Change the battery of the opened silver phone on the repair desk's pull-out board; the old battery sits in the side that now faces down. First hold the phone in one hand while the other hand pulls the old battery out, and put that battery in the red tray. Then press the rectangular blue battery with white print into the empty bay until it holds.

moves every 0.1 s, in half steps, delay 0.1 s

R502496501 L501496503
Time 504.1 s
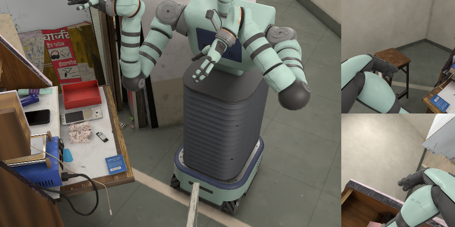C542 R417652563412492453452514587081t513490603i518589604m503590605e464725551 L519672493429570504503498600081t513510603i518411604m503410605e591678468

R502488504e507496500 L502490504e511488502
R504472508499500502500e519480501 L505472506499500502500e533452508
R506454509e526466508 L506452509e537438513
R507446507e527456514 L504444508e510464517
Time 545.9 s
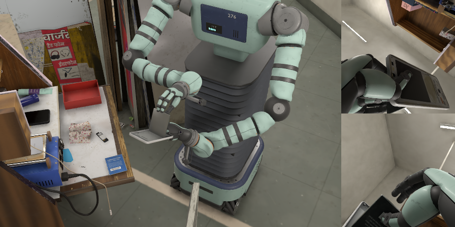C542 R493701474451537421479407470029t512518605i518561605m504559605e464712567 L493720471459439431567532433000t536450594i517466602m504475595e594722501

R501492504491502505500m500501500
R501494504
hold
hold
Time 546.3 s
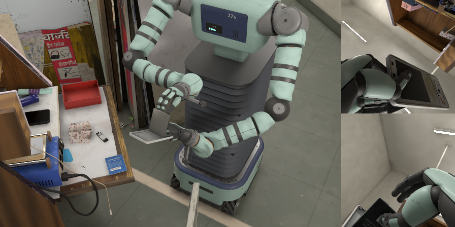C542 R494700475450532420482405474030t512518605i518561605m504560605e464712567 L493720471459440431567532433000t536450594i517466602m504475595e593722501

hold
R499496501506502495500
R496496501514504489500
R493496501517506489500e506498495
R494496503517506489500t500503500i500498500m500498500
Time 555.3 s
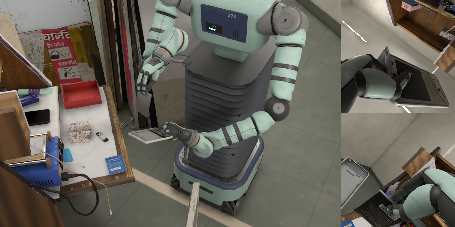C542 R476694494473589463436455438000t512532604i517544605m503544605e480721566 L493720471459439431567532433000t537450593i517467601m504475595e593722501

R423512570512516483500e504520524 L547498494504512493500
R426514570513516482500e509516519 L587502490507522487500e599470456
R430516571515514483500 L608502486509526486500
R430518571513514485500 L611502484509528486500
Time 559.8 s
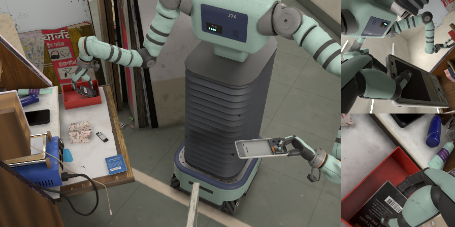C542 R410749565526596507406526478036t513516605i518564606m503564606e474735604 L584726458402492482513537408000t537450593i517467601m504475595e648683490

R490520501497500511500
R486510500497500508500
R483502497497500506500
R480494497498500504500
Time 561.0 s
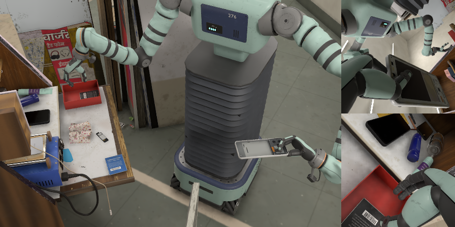C542 R405737564517598504404517477041t513513605i518567605m503566606e469732601 L584726458402492482513537408000t537450593i517467601m504475595e648683490

hold
hold
R523492457494500503500t500495500i500504500m500505500
R545488411487498504500t500490500i500510500m500510500e520502462
R553484393484498504500t500485500i500515500m500515500e523500457
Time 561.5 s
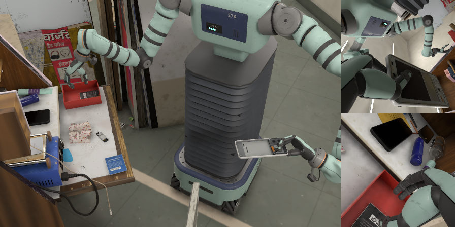C542 R408736557516599501404515476045t513511605i518568606m503569606e470732599 L584726458402492482513537408000t537450593i517467601m504475595e648683490

R554486394484498504500t500484500i500515500m500515500e523498454
R554488394483498502500m500511499e514496465
R553492395483498502500e501494477
R551498397483498502500e502494479
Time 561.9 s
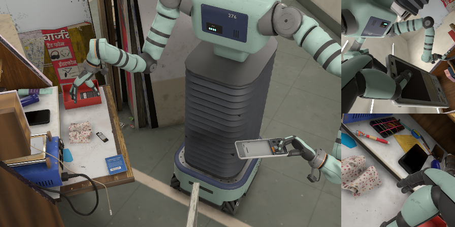C542 R420734532513599490404510473079t512494605i518585605m503585606e475732590 L584726458402492482513537408000t537450593i517467601m504475595e648683490

R551504400483498502500e501492477
R553508398483498505500e492488483
R551516400484498504500e492488480
R550524398483498502500e499488470
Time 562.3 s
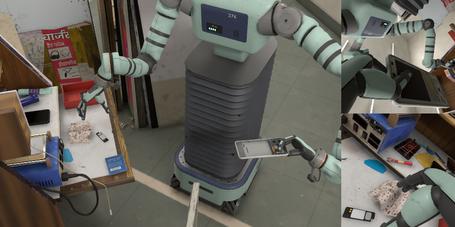C542 R431736509510597479404504472080t512493604i518585605m503586605e475730585 L584726458402492482513537408000t537450593i517467601m504475595e648683490

R550530398483500502500e502486468
R550534401483498502500e491478467
R548536402483498502500e493476463
R550536401483498502500e499470452
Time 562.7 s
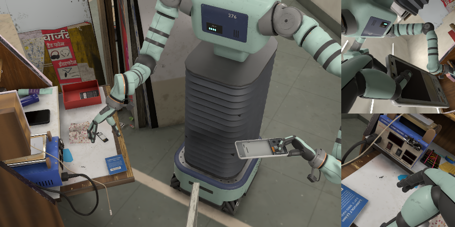C542 R442743486508595468404498470080t512493604i518585605m503586605e474727578 L584726458402492482513537408000t537450593i517467601m504475595e648683490

R547532407484498504500e497464448
R526518446e497474467
R506506486494500500500
hold
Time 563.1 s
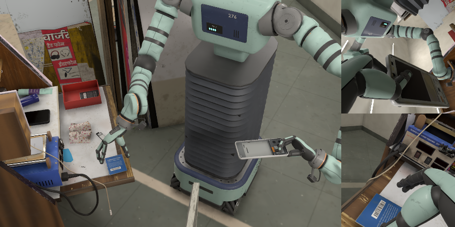C542 R450749469506592461405494470080t512493604i518585606m503586605e474721569 L584726458402492482513537408000t537450593i517467601m504475595e648683490

hold
hold
hold
hold
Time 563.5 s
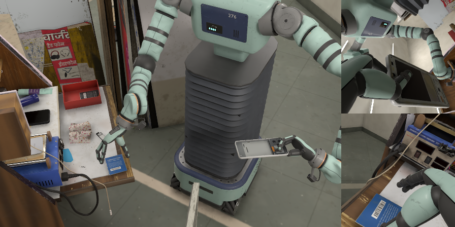C542 R450749470507591460405494470080t512493604i518585606m503586605e474721569 L584726458402492482513537408000t537450593i517467601m504475595e648683490

R497498503
hold
hold
R500496503
hold
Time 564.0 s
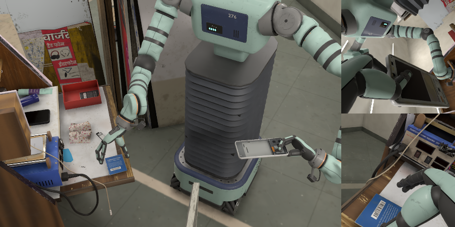C542 R450749470507591460405494470080t512493604i518585606m503586605e474721569 L584726458402492482513537408000t537450593i517467601m504475595e648683490

R500508503
R500528506500498500500
R500534506503494500500t500506500i500497500m500495500
R498522504506486503500
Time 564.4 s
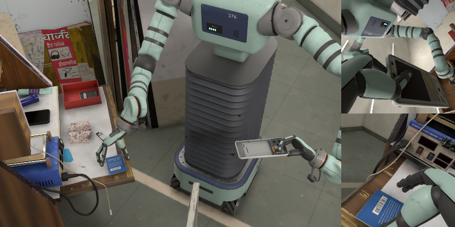C542 R450754470507592461405494469080t512493604i518585606m503586605e474721570 L584726458402492482513537408000t537450593i517468601m504475595e648683490

R499506501510476505500i500497500m500495500
R499498501514468506500t500500501m500499500
R500498500515462508500t500506501i500496501m500497501
R499496499517460509500t500514501i500491501m500494500
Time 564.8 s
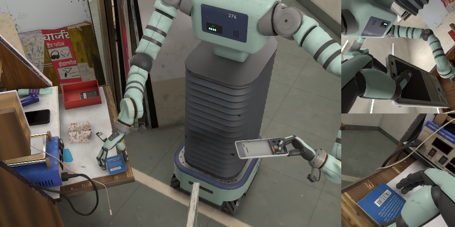C542 R450756470510595470414493450071t513498605i518582606m503581605e471720570 L584726458402492482513537408000t537450593i517468601m504475595e648683490

R501496499517460509500t501523499i500487501m500492500
R500498500515460510500t501519499i500489501m500493500e472472491
R500498500514460509500i500491500m500493500
R500500500514460512500t500509499i500494499m501494500
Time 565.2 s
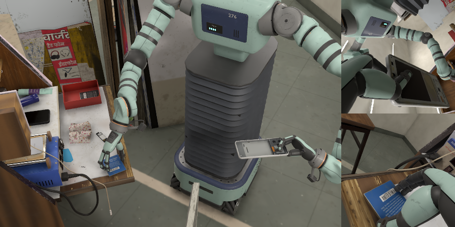C542 R450755470509599485433495426054t514510606i518574607m503578605e465715569 L585726458402492482513537408000t537450593i517468601m504475595e648683490

R501502499512460513500t498501499i500499499m501495500
R503502500512460513500i500501499
R503502503509458516500t497498500i500502500m501497500
R504504504507458516500t497497500i500503500
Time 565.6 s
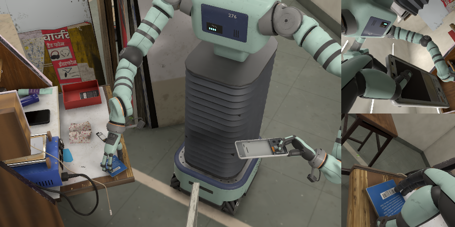C542 R450755470501600496459497409053t515510605i518573606m502578606e461710567 L584726458402492482513537408000t537450593i517468601m504475595e648683490

R503504503507460516500t497496500i500503500
R506504503505460517500t498496500i501503500
R504504504502458517500t498494500i501503500m501502500
R503504503501458518500t498500500i501499500m500498500
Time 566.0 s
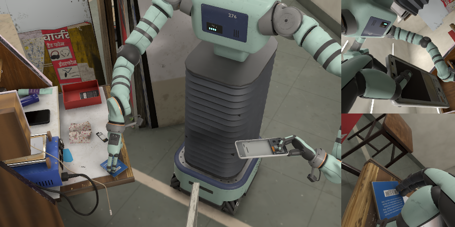C542 R450755470488599497489496401058t514506605i516577605m503576605e459708567 L585726458402492482513537408000t537450593i517468601m504475595e648683490

R503504503501460518500
R503502506499460517500m500497500
R503502506497458517500
R503502506495458518500
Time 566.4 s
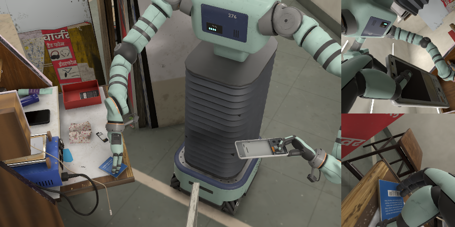C542 R450755470476597490520495402058t513505605i516578605m503574605e456706569 L584726458402492482513537408000t537450593i517468601m504475595e648683490

R504502507495460518500
R503502509494460517500
R501504507492458515500t500495500i502501501m500505500
R501504507491458514500
